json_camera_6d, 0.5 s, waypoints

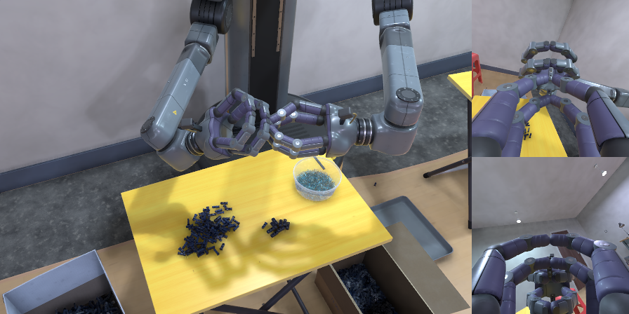R 54 -86 906, 72 -27 -64, 0 92 -39, 0, tips 22 -8 156, 22 8 156, -22 8 156, -22 -9 157. L 79 -60 972, -100 -3 0, 3 -91 40, 2, tips 21 10 175, 22 -11 175, -22 -6 174, -22 6 174. Camera 1441, 0 -70 -71
{"right": {"position": [0.054, -0.086, 0.906], "rotation": [-0.696, -0.279, -0.662, -0.001, 0.922, -0.388], "gripper": 0.000, "thumb": [0.022, -0.008, 0.156], "index": [0.022, 0.008, 0.156], "middle": [-0.022, 0.008, 0.156], "ring": [-0.022, -0.009, 0.157]}, "left": {"position": [0.079, -0.060, 0.972], "rotation": [0.010, -0.405, -0.914, 0.027, -0.914, 0.405], "gripper": 0.002, "thumb": [0.021, 0.010, 0.175], "index": [0.022, -0.011, 0.175], "middle": [-0.022, -0.006, 0.174], "ring": [-0.022, 0.006, 0.174]}}

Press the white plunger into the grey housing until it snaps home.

{"right": {"position": [0.048, -0.092, 0.896], "rotation": [-0.697, -0.281, -0.660, -0.003, 0.921, -0.389], "gripper": 0.017, "thumb": [0.022, -0.018, 0.155], "index": [0.022, 0.018, 0.156], "middle": [-0.022, 0.017, 0.156], "ring": [-0.022, -0.017, 0.156]}, "left": {"position": [0.078, -0.061, 0.970], "rotation": [0.010, -0.407, -0.913, 0.028, -0.913, 0.407], "gripper": 0.000, "thumb": [0.022, -0.007, 0.167], "index": [0.022, 0.018, 0.159], "middle": [-0.022, 0.019, 0.160], "ring": [-0.022, -0.019, 0.160]}}
